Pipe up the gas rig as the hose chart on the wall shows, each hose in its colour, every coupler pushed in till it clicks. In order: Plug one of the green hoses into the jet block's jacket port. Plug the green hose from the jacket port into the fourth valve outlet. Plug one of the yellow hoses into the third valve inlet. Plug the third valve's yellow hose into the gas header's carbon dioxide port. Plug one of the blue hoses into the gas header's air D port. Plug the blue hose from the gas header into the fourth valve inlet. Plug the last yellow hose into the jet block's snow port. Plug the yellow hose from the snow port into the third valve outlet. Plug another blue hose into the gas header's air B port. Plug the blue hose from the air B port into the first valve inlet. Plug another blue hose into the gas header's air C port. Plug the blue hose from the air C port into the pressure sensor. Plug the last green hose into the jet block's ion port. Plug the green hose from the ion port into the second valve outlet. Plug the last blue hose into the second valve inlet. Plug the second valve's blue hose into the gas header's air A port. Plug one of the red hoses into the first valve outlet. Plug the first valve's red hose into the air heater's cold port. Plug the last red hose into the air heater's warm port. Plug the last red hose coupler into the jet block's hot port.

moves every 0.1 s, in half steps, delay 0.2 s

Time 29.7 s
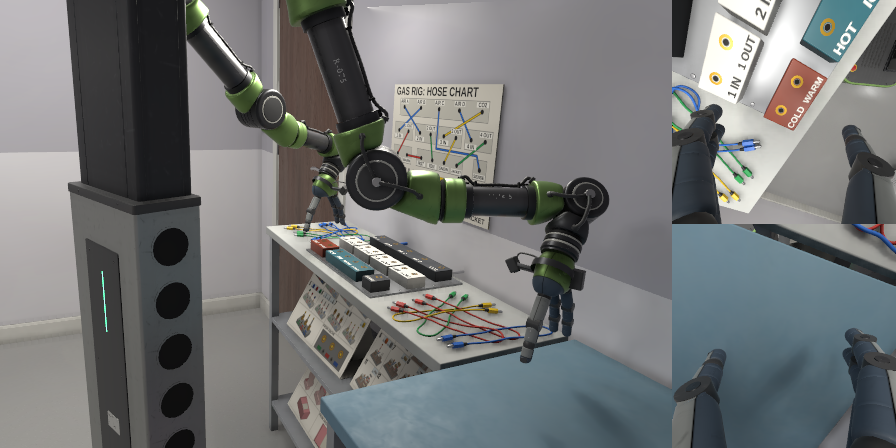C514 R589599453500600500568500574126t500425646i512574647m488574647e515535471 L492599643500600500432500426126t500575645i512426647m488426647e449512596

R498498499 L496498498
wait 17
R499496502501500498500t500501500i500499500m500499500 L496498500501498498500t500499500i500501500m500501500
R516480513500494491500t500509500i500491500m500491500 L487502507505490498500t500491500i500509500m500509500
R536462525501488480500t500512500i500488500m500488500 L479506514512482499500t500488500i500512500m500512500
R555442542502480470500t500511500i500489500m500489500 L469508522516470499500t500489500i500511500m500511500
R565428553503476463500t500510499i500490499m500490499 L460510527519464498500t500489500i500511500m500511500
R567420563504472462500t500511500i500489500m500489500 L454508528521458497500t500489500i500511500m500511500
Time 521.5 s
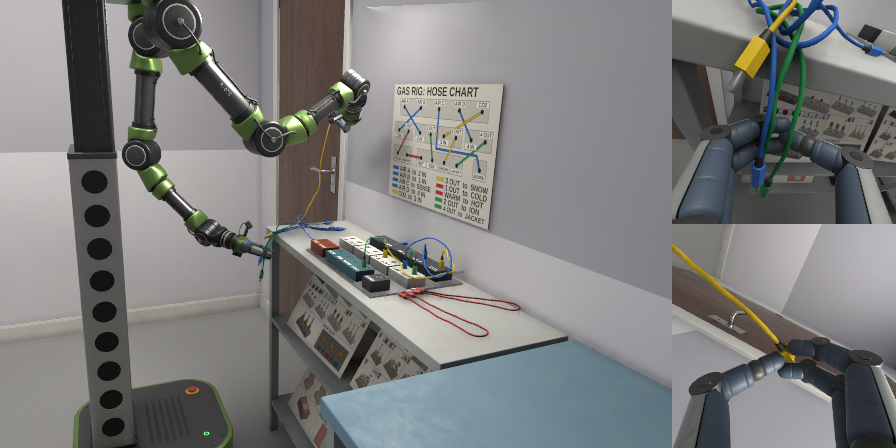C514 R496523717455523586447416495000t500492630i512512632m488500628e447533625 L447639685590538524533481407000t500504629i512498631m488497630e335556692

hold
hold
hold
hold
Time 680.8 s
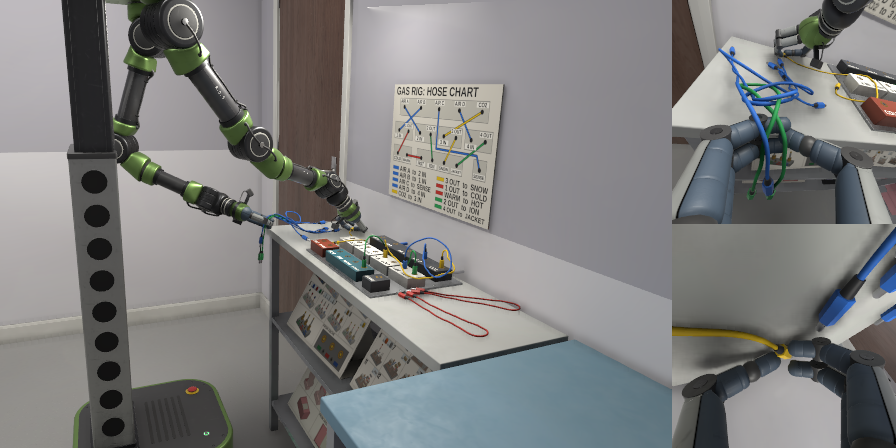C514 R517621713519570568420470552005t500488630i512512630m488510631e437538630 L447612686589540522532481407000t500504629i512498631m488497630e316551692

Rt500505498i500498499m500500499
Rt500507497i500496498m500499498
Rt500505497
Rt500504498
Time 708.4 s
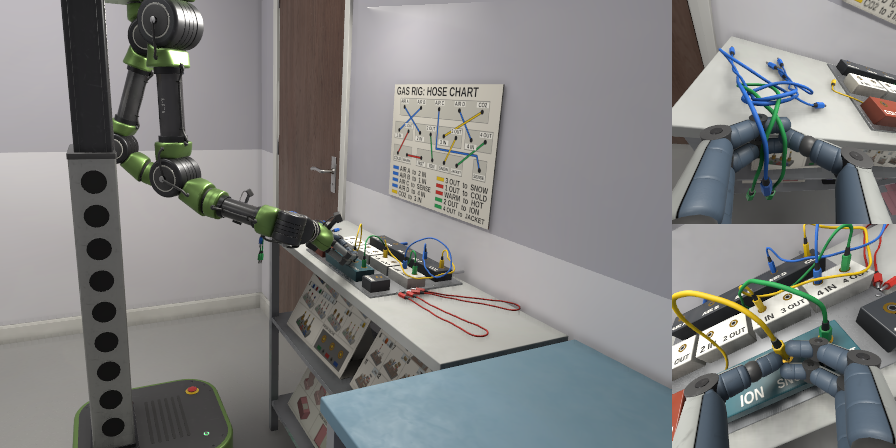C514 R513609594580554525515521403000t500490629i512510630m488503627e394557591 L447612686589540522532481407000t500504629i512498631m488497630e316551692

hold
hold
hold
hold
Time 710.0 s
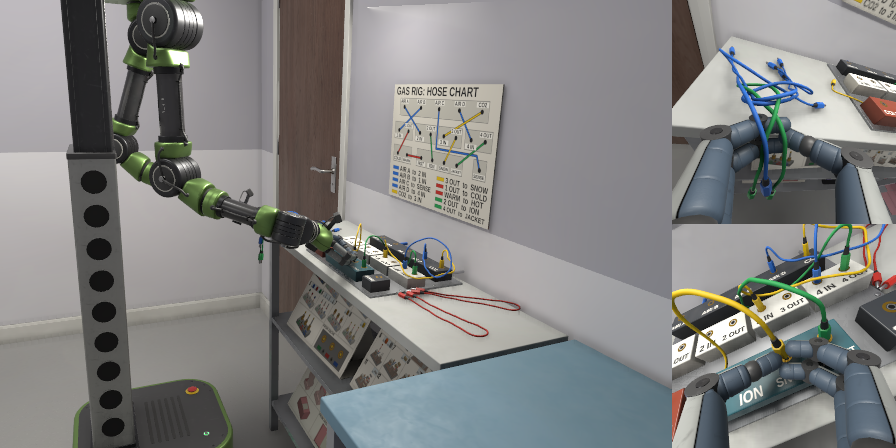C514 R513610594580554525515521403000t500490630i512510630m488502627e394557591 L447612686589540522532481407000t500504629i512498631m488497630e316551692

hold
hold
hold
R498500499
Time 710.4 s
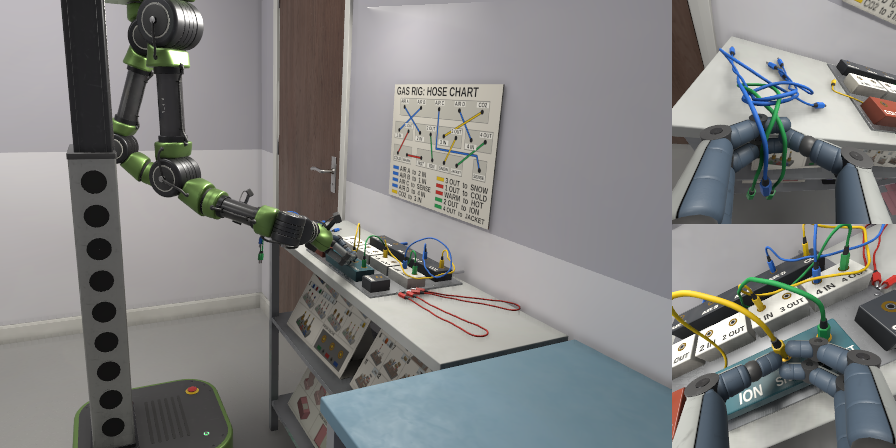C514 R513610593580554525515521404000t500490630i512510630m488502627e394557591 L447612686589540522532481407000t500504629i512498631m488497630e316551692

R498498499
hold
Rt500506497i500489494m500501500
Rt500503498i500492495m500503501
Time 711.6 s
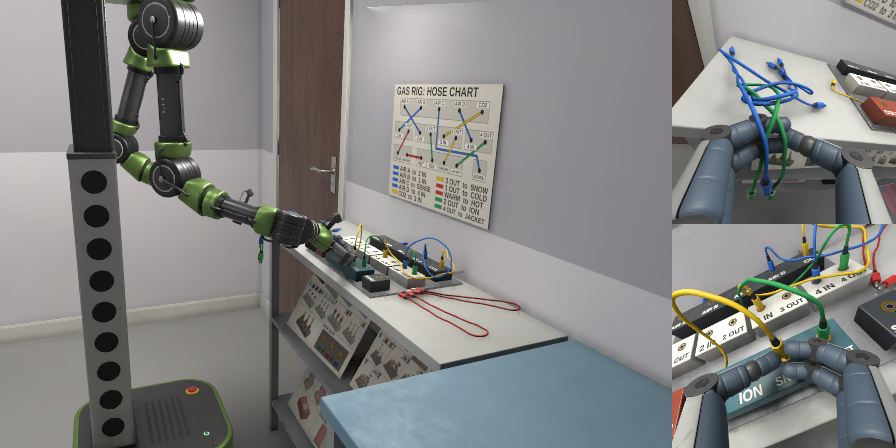C514 R513609593580555525515521403001t500489630i512509630m488505628e394557591 L447612686589540522532481407000t500504629i512498631m488497630e316551692

Rt500495500i500505500m500505500
Rt500495500i500505500m500508501
Rt500497500i500503500m500510502
Rm500510503
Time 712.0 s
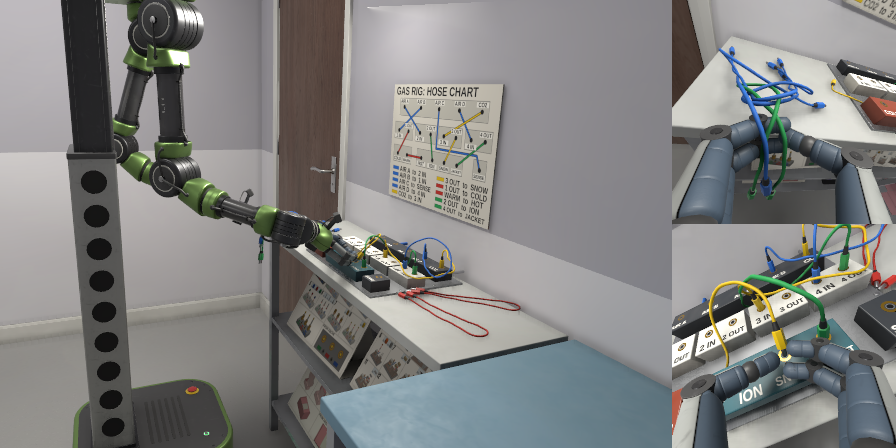C514 R513609593580555525515521403007t500486629i512513630m488507628e394557591 L447612686589540522532481407000t500504629i512498631m488497630e316551692

Rm500509503
Rm500507503
hold
Rm500505502
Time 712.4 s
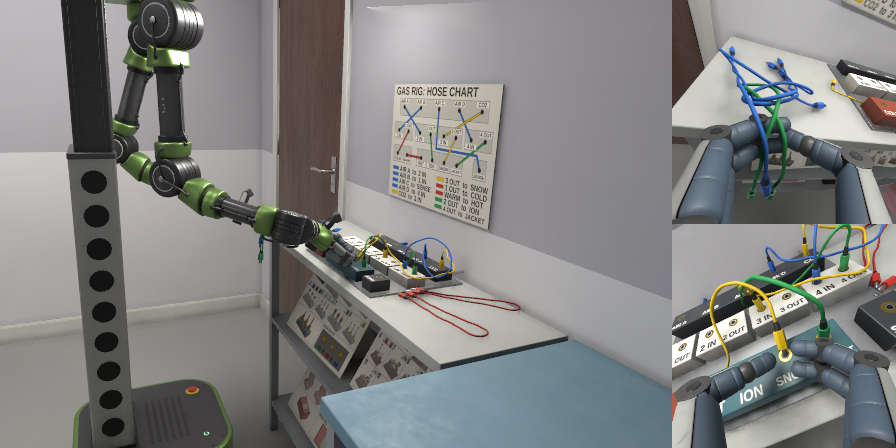C514 R513609593580555524515521403014t500484629i512515630m488515630e394557591 L447612686589540522532481407000t500504629i512498631m488497630e316551692

Rm500504502
hold
Rm500503502
Rm500502501
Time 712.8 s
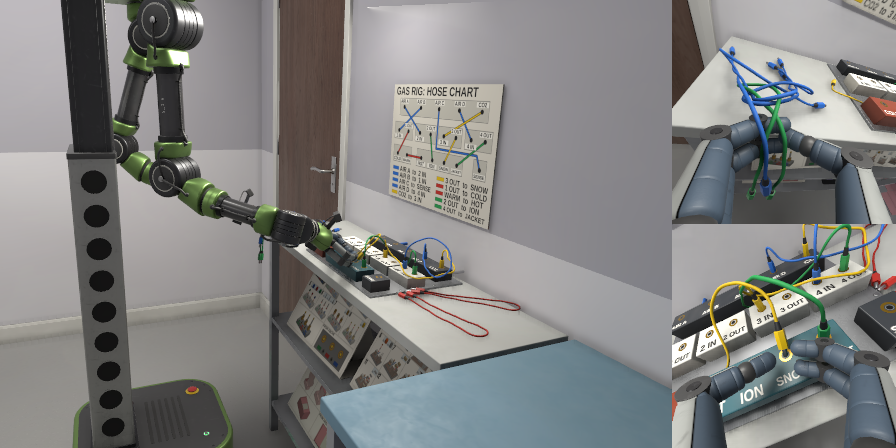C514 R513609593580555524515521403015t500484629i512515630m488517631e394557591 L447612686589540522532481407000t500504629i512498631m488497630e316551692

hold
Rm500501501
hold
Rm500500501
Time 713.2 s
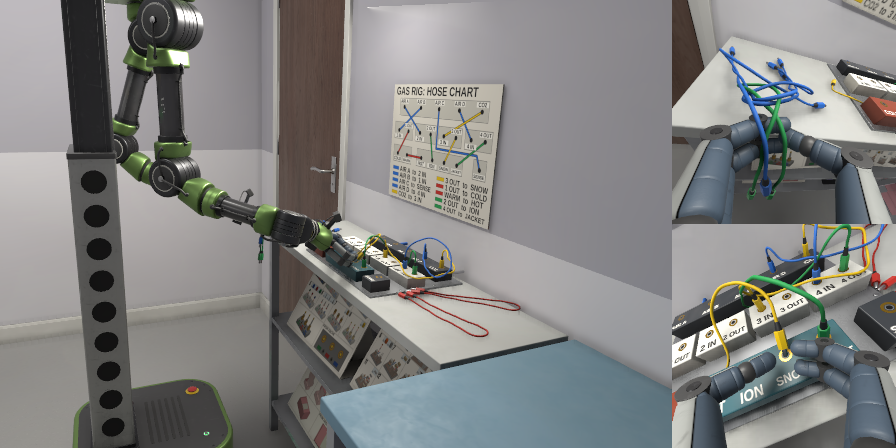C514 R513609593580555524515521403015t500484629i512515630m488517631e394557591 L447612686589540522532481407000t500504629i512498631m488497630e316551692

hold
hold
hold
hold
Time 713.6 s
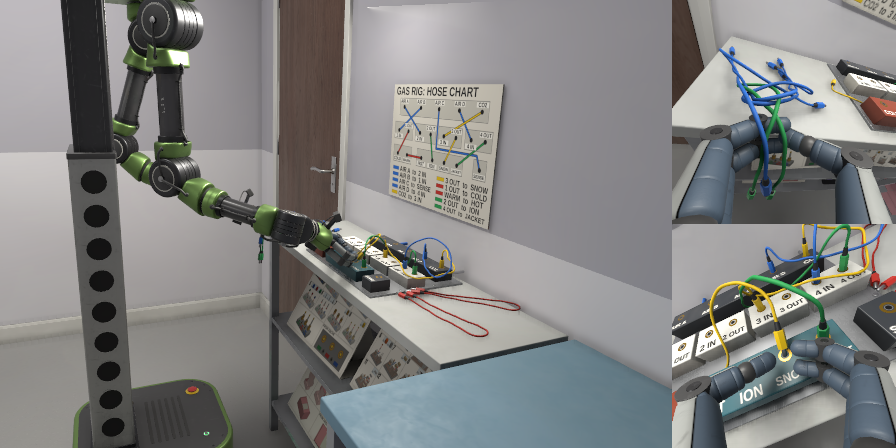C514 R513609593580555524515521403015t500484629i512515630m488516631e394557591 L447612686589540522532481407000t500504629i512498631m488497630e316551692

Rm500500501
Rm500499500
hold
hold
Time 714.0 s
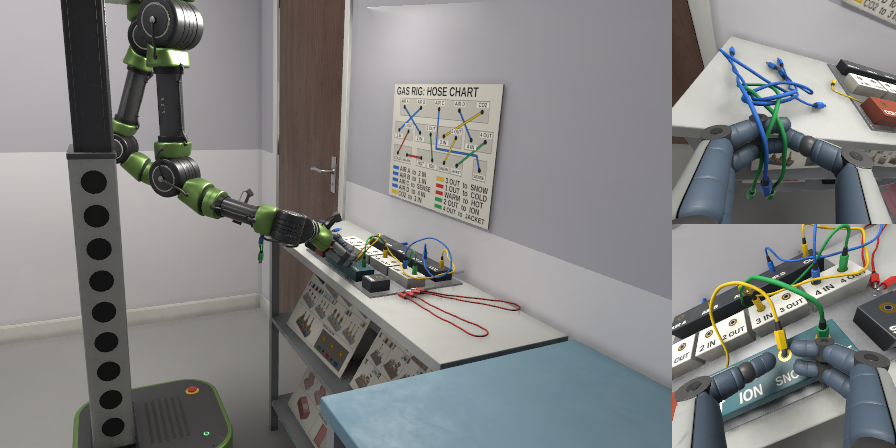C514 R513609593580555524515521403015t500484629i512515630m488516631e394557591 L447612686589540522532481407000t500504629i512498631m488497630e316551692

hold
hold
hold
Rm500499499
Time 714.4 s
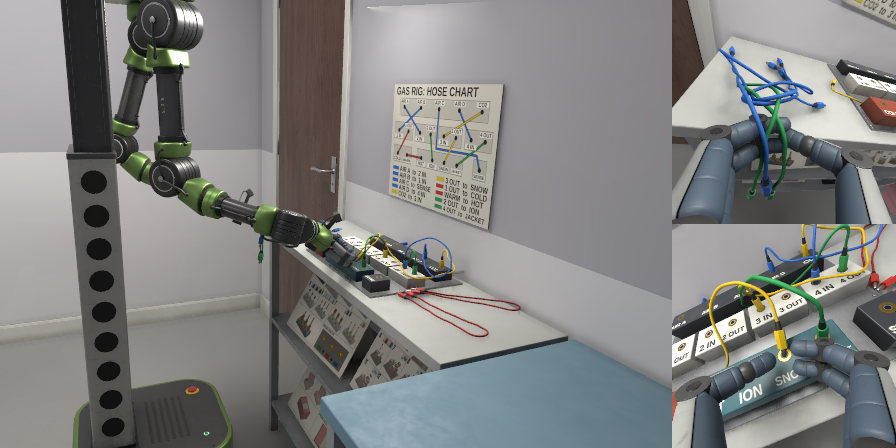C514 R513609593580555524515521403014t500484629i512515630m488515631e394557591 L447612686589540522532481407000t500504629i512498631m488497630e316551692

hold
hold
hold
hold
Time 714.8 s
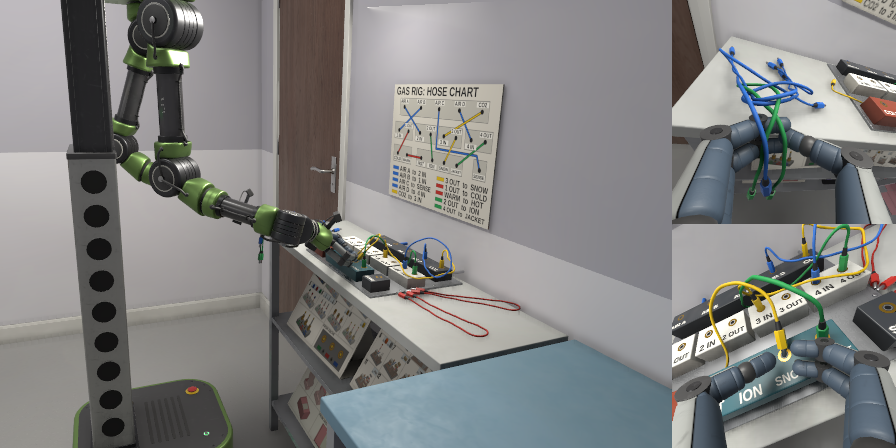C514 R513609593580555524515521403014t500484629i512515630m488515631e394557591 L447612686589540522532481407000t500504629i512498631m488497630e316551692

hold
hold
hold
hold
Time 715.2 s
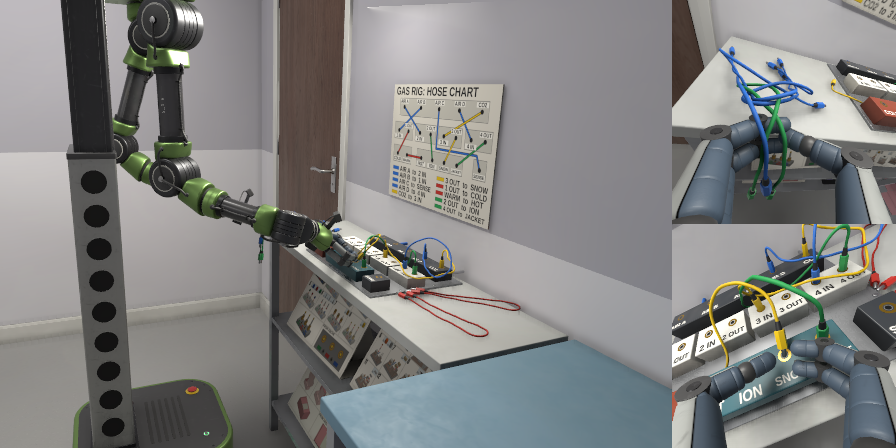C514 R513609593580555524515521403014t500484629i512515630m488515630e394557591 L447612686589540522532481407000t500504629i512498631m488497630e316551692

hold
hold
hold
Rm500500501
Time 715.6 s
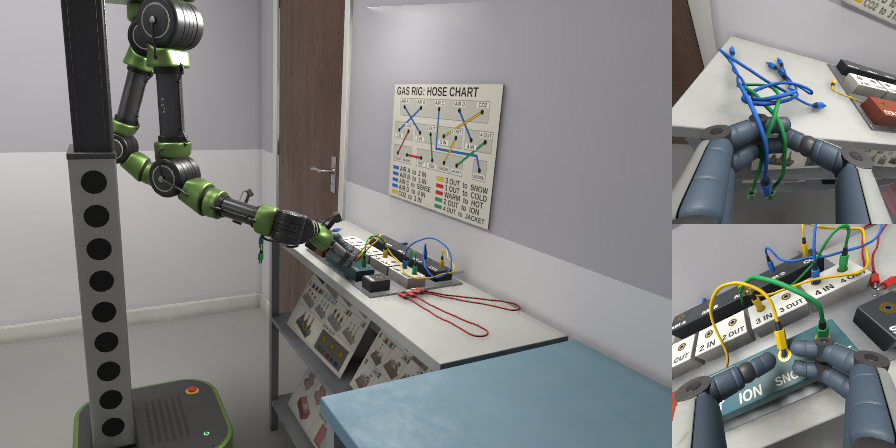C514 R513609593580555524515521403014t500484629i512515630m488515630e394557591 L447612686589540522532481407000t500504629i512498631m488497630e316551692

hold
hold
hold
hold
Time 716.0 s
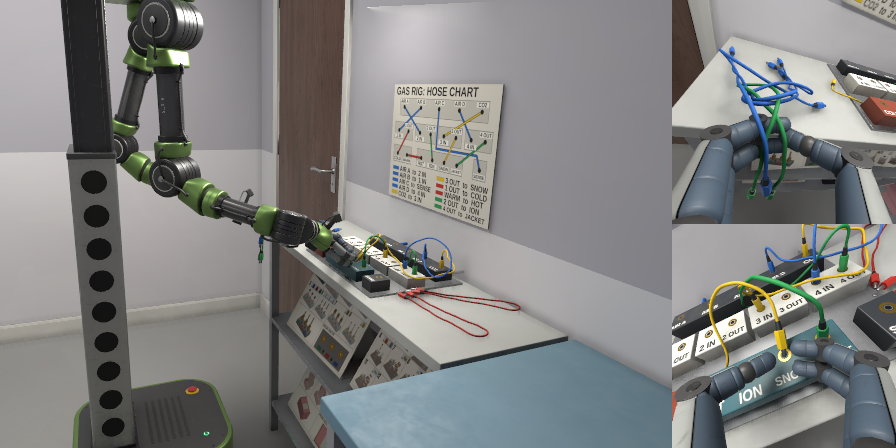C514 R513609593580555524515521403014t500484629i512515630m488515631e394557591 L447612686589540522532481407000t500504629i512498631m488497630e316551692

hold
hold
hold
hold
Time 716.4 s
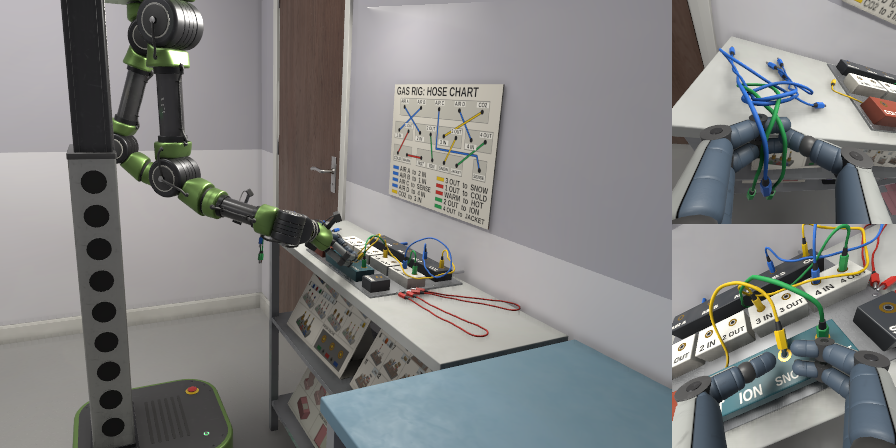C514 R513609593580555524515521403014t500484629i512515630m488515631e394557591 L447612686589540522532481407000t500504629i512498631m488497630e316551692

hold
hold
hold
hold
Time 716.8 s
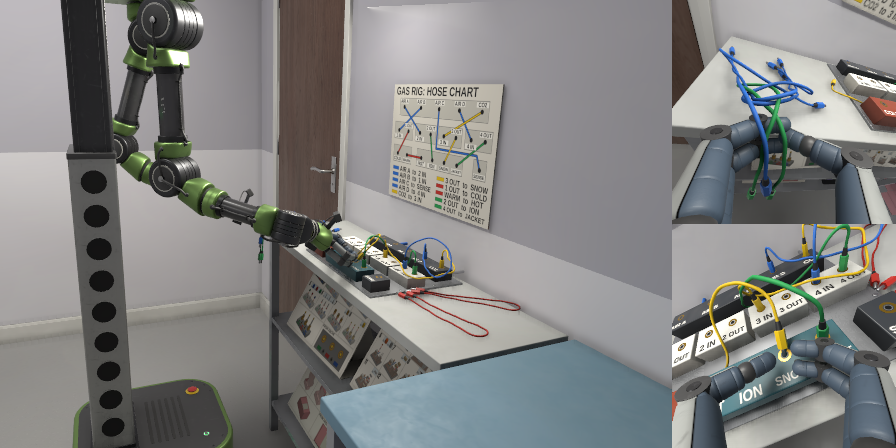C514 R513609593580555524515521403014t500484629i512515630m488515631e394557591 L447612686589540522532481407000t500504629i512498631m488497630e316551692

hold
hold
Rm500499499
hold
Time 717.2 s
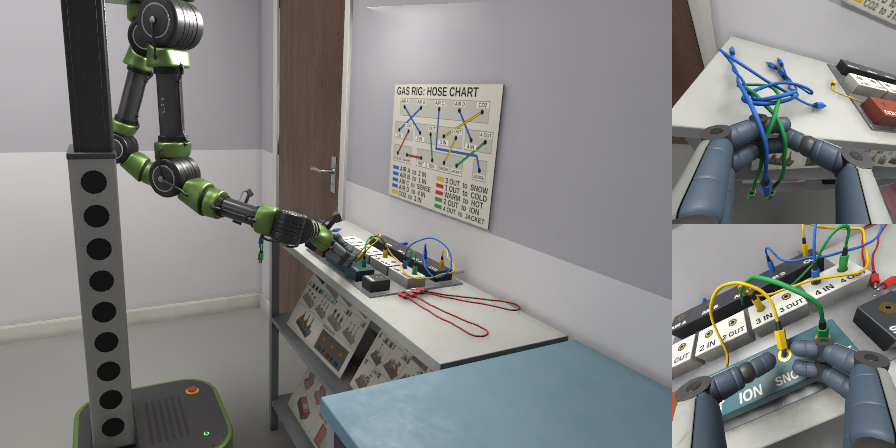C514 R513609593580555524515521403014t500484629i512515630m488515631e394557591 L447612686589540522532481407000t500504629i512498631m488497630e316551692

hold
hold
hold
hold
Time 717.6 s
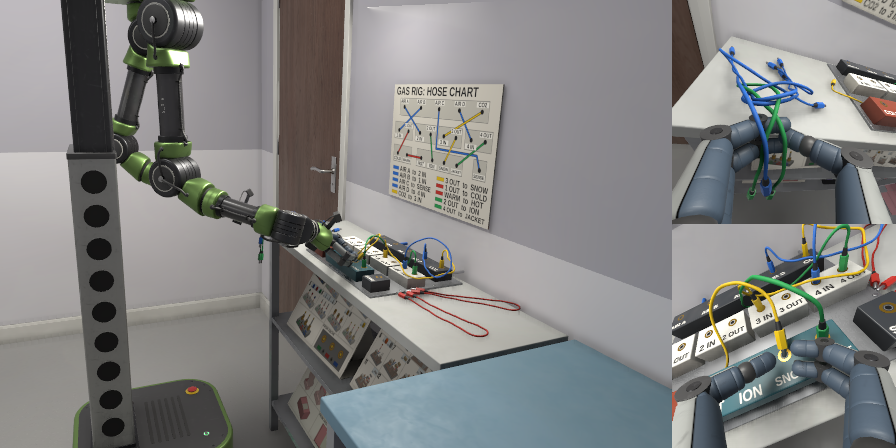C514 R513609593580555524515521403014t500484629i512515630m488514630e394557591 L447612686589540522532481407000t500504629i512498631m488497630e316551692

Rm500500501
hold
Rm500501501
hold
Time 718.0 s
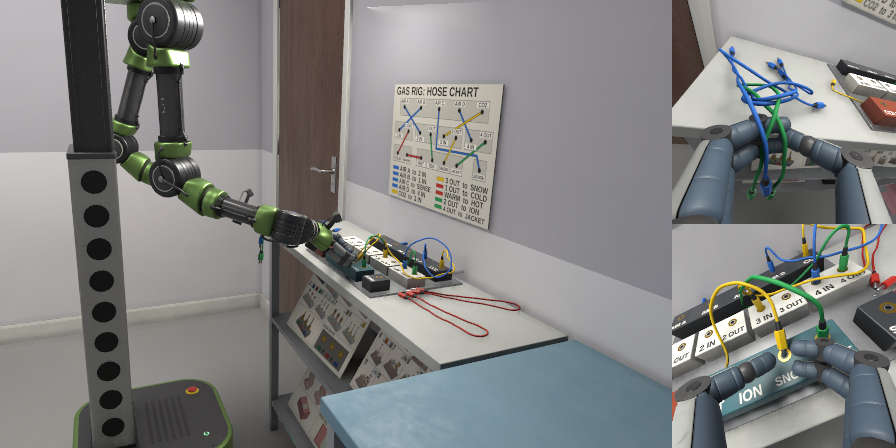C514 R513609593580555524515521403014t500484629i512515630m488514630e394557591 L447612686589540522532481407000t500504629i512498631m488497630e316551692

hold
hold
hold
hold
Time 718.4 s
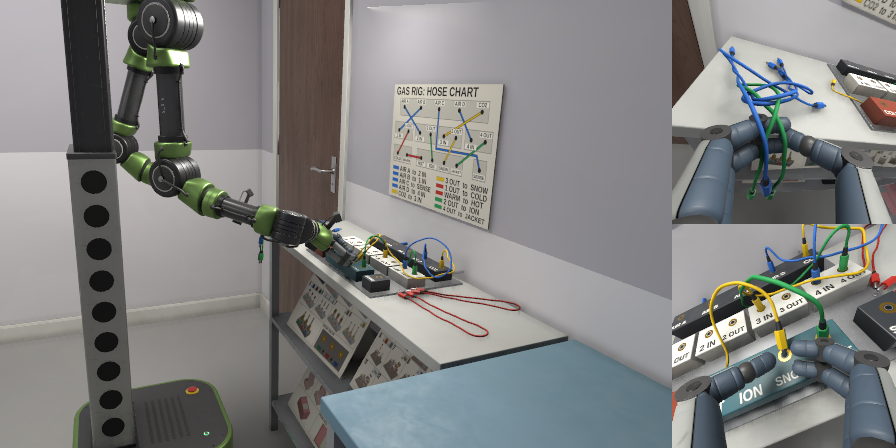C514 R513609593580555524515521403014t500484629i512515630m488515631e394557591 L447612686589540522532481407000t500504629i512498631m488497630e316551692

hold
hold
hold
hold
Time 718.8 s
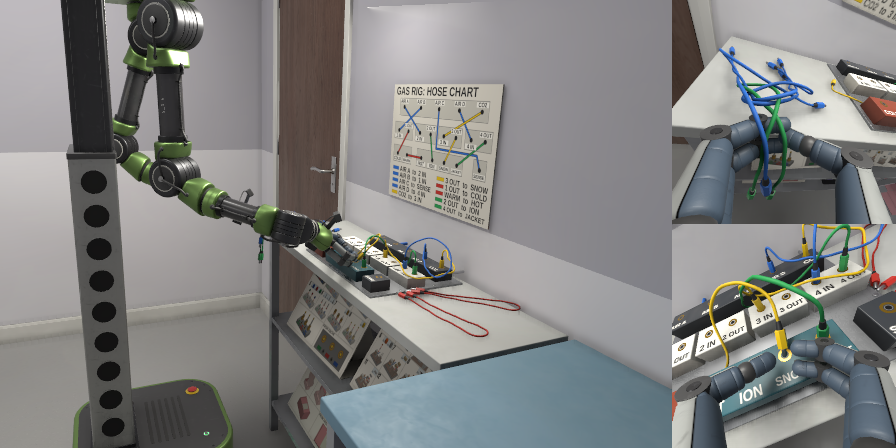C514 R513609593580555524515521403014t500484629i512515630m488515631e394557591 L447612686589540522532481407000t500504629i512498631m488497630e316551692

hold
hold
hold
hold
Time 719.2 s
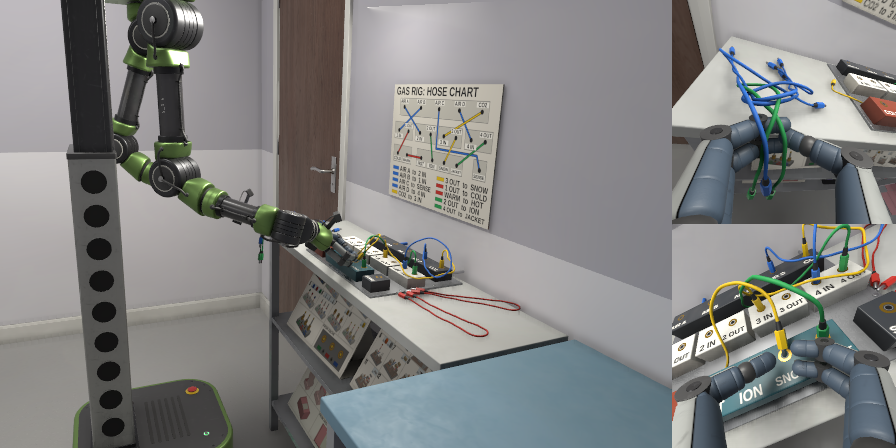C514 R513609593580555524515521403014t500484629i512515630m488515631e394557591 L447612686589540522532481407000t500504629i512498631m488497630e316551692

hold
hold
hold
hold
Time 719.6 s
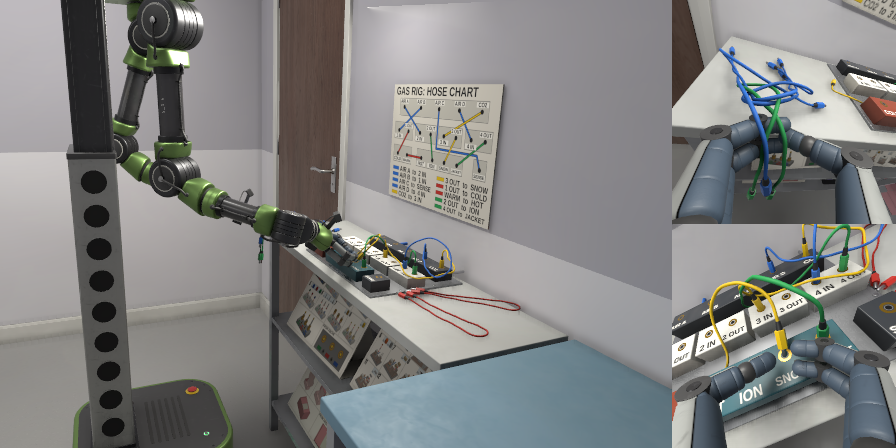C514 R513609593580555524515521403014t500484629i512515630m488515631e394557591 L447612686589540522532481407000t500504629i512498631m488497630e316551692

R499498502498508513500t500498500i500502500m500503500
R500494504495516527500
R500492504493524537500
R500488504491526540500
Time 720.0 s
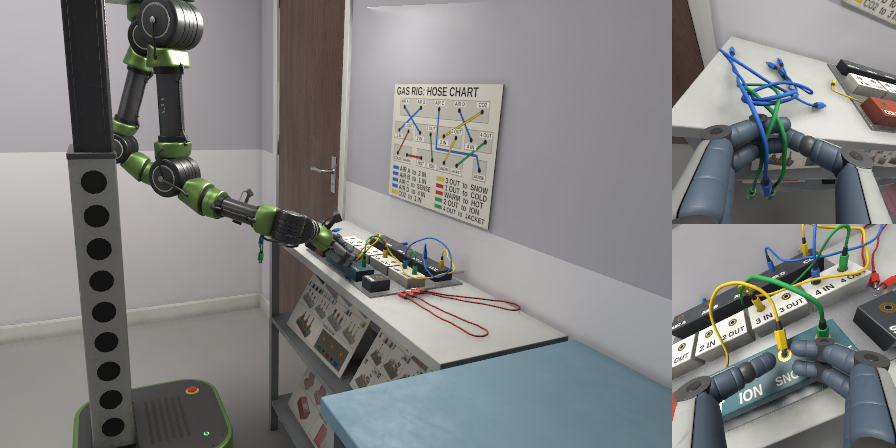C514 R513609593579558523513521403016t500483629i512516630m488516631e393557591 L447612686589540522532481407000t500504629i512498631m488497630e316551692

R500488504491526540500
R500488504491526540500m500499500
R502490505491526540500
R502492505492526543500
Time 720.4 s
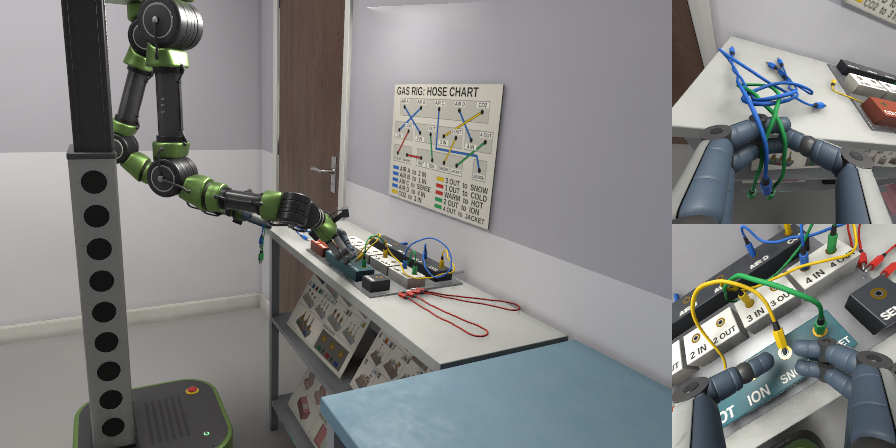C514 R513609594568573511497517402018t500482629i512517630m488518631e392557591 L447612686589540522532481407000t500504629i512498631m488497630e316551692

R502492505492526543500
R502494505490526542500
R502494505490526542500
R504494506490528542500
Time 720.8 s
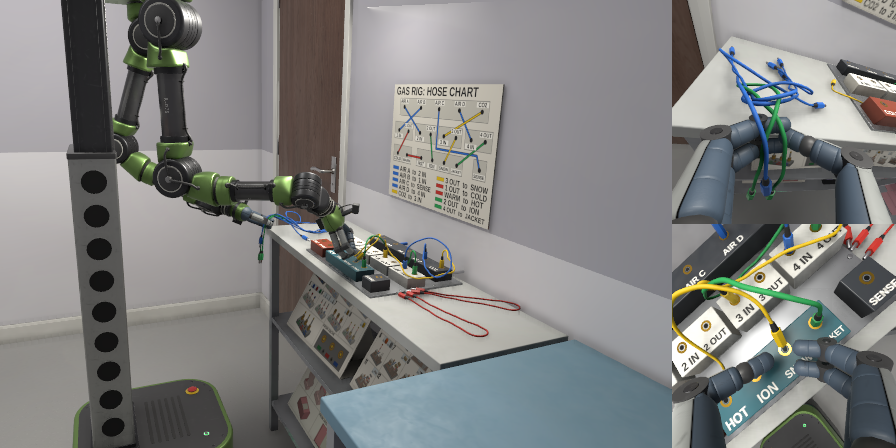C514 R513608594549587498479509403018t500482629i512517630m488517631e397557590 L447612686589540522532481407000t500504629i512498631m488497630e316551692

R504494506490528542500
R504496506490526542500
R505498507490526542500
R505498507490526542500
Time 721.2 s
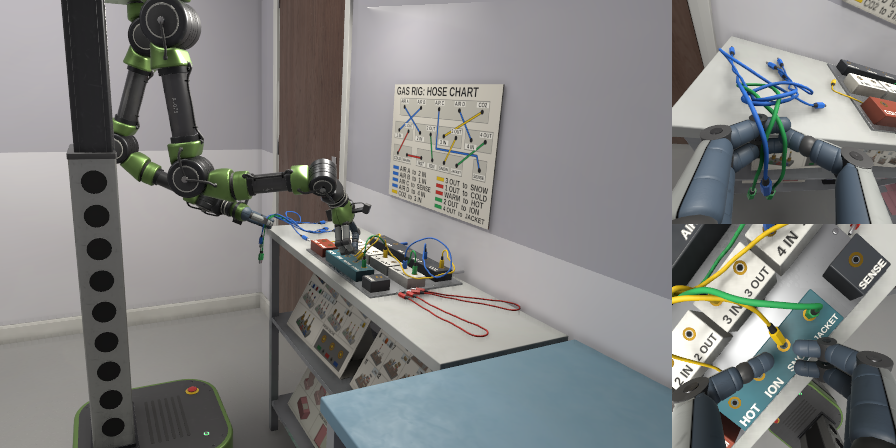C514 R513607595523596485462495408018t500482629i512517630m488517631e409556590 L447612686589540522532481407000t500504629i512498631m488497630e316551692

R505498507490526542500
R504498506491524540500
R502498505494518529500
hold
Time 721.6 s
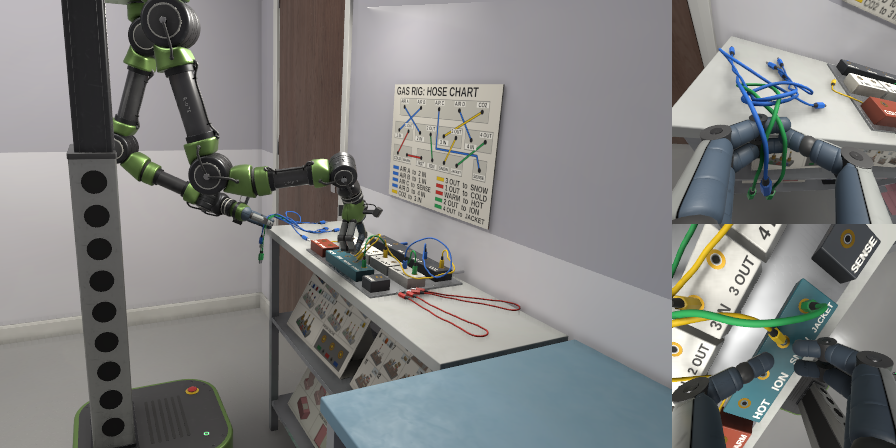C514 R514608596497598478452479415018t500482629i512517630m488517631e423553591 L447612686589540522532481407000t500504629i512498631m488497630e316551692

hold
hold
hold
hold
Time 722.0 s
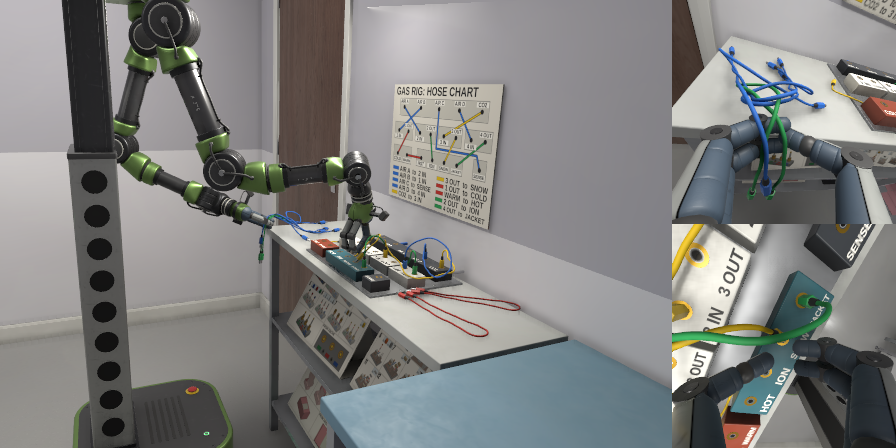C514 R514607596486596477449473418018t500482629i512517630m488517631e426552592 L447612686589540522532481407000t500504629i512498631m488497630e316551692

hold
hold
hold
R506506496505500503500
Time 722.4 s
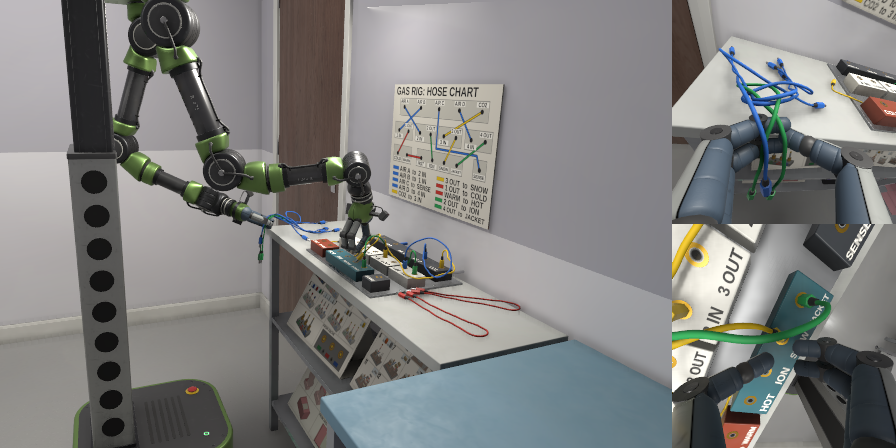C514 R514607596486596477449473418018t500482629i512517630m488517631e426552592 L447612686589540522532481407000t500504629i512498631m488497630e316551692

R513512493511500505500
R519516489514500507500
R518516491514500507500
R514510494
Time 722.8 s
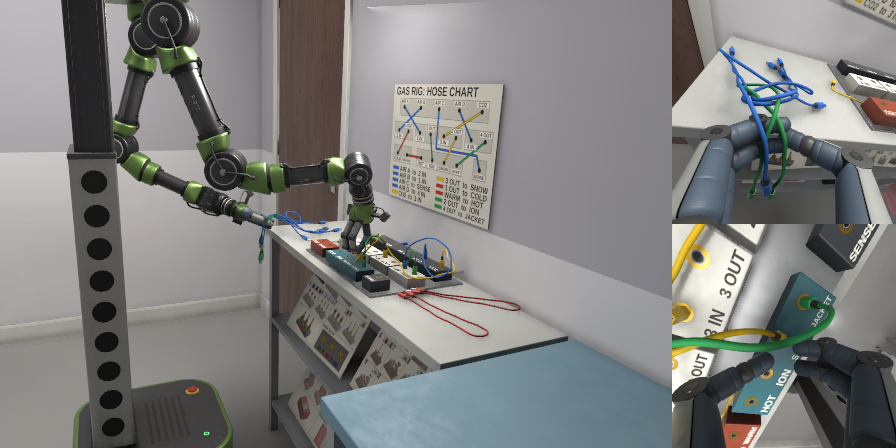C514 R515608596485597479450474418018t500482629i512517630m488517631e428551591 L447612686589540522532481407000t500504629i512498631m488497630e316551692

R506506496
hold
hold
hold
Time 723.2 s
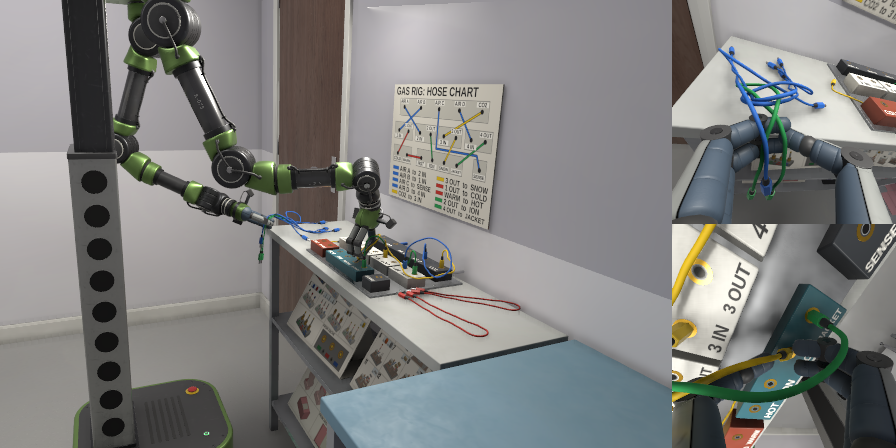C514 R518611595482597485450478416018t500482629i512517630m488517631e433549590 L447612686589540522532481407000t500504629i512498631m488497630e316551692

hold
hold
hold
hold
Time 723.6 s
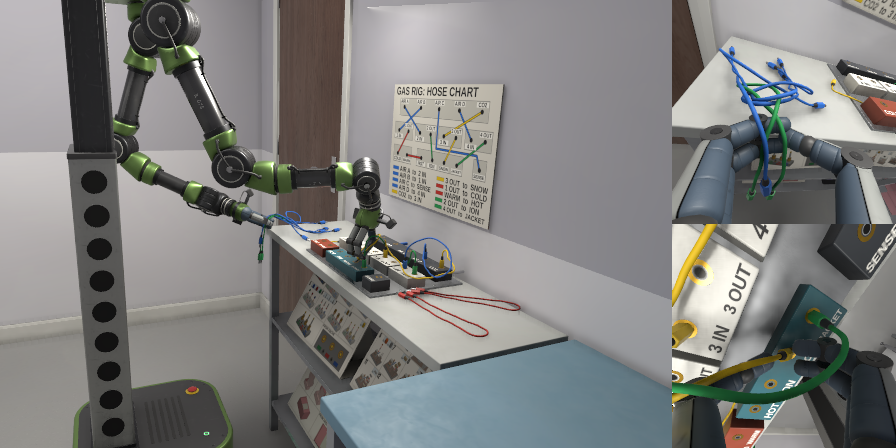C514 R518611595482597485450478416018t500482629i512517630m488517631e433549590 L447612686589540522532481407000t500504629i512498631m488497630e316551692

Rt500505500i500495500m500495500
hold
Rt500505500m500495500
Rt500505500i500495500m500495500
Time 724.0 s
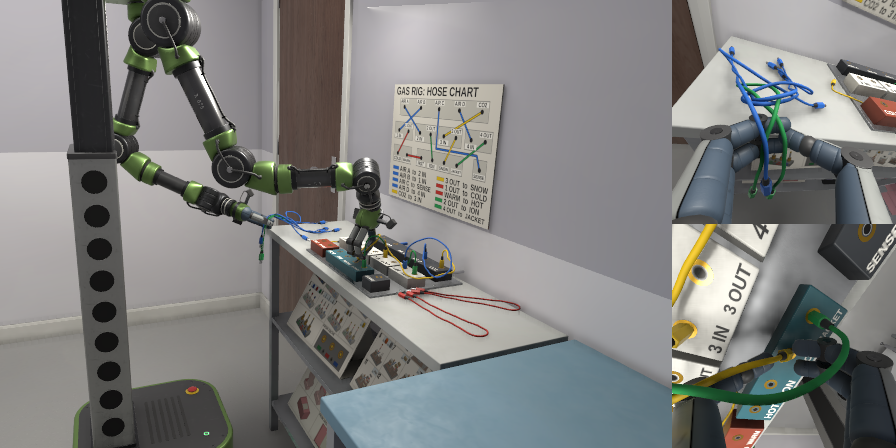C514 R518611595482597485450478416014t500484629i512515630m488515631e433549590 L447612686589540522532481407000t500504629i512498631m488497630e316551692

Rt500505500i500495500m500495500
Rt500499500i500501500m500495500
Ri500501500m500495500
Rt500502499i500498499m500500499
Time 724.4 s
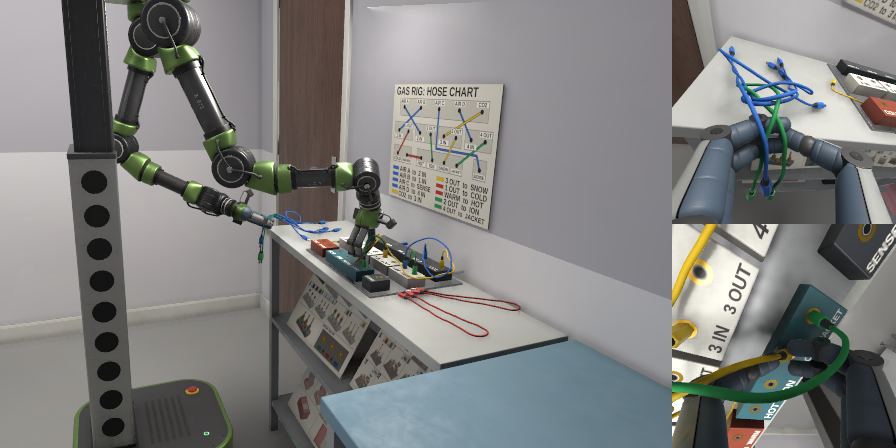C514 R518611595482597485450478416006t500488630i512512631m488510631e433549590 L447612686589540522532481407000t500504629i512498631m488497630e316551692

Rt500506497i500495498m500501499
Rm500500499
Rt500503499i500497499
Ri500496499
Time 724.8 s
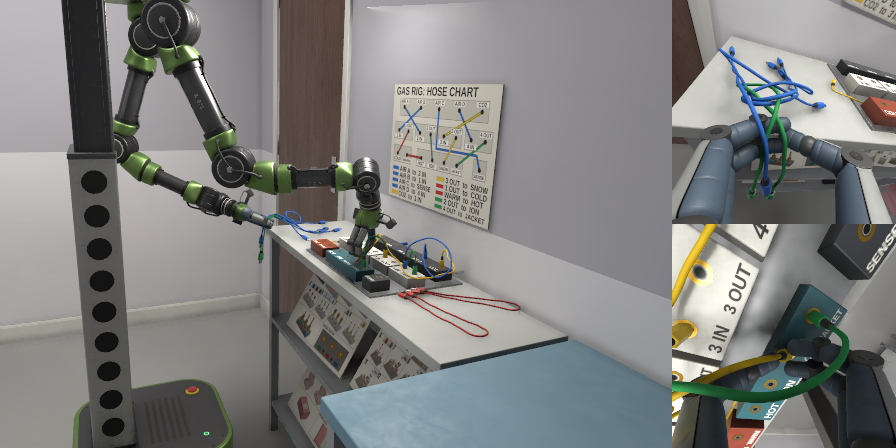C514 R518611595482597485450478416004t500488629i512512631m488507630e433549590 L447612686589540522532481407000t500504629i512498631m488497630e316551692

Ri500496498
hold
hold
hold
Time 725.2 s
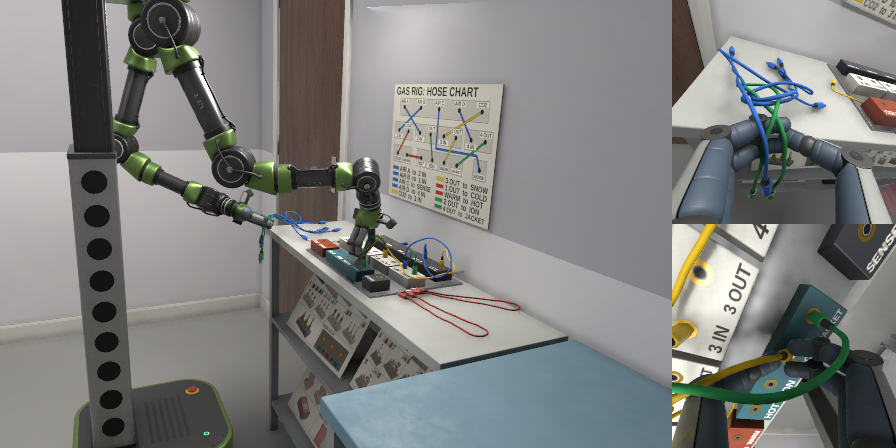C514 R518611595482597485450478416003t500489629i512512631m488507630e433549590 L447612686589540522532481407000t500504629i512498631m488497630e316551692

hold
hold
hold
hold
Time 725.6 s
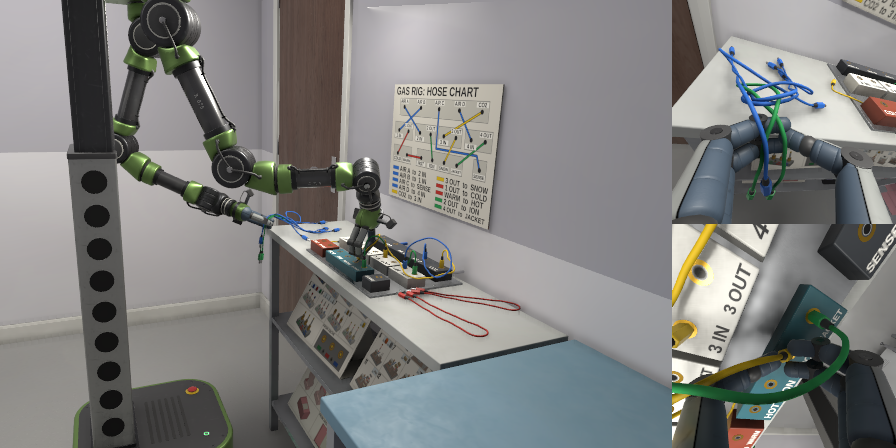C514 R518611595482597485450478416003t500489629i512512631m488507630e433549590 L447612686589540522532481407000t500504629i512498631m488497630e316551692

R496496500501500489500
R493494501503500477500t500504498i500495497
R491494500503500468500t500505497i500494497m500499499
R491494500503500463500
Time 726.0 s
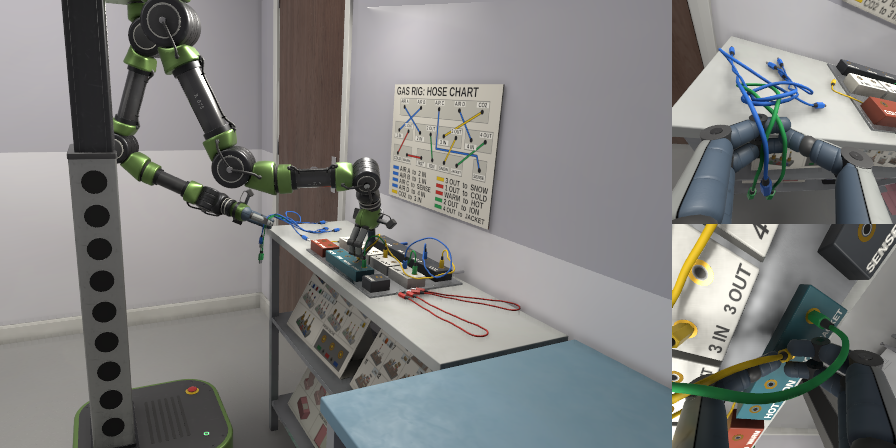C514 R518611595483597485450478416003t500489629i512512631m488507630e432550590 L447612686589540522532481407000t500504629i512498631m488497630e316551692

R491494500501500462500t500504498
R491494500502500461500
R491496500502500461500
R491496500504500462500
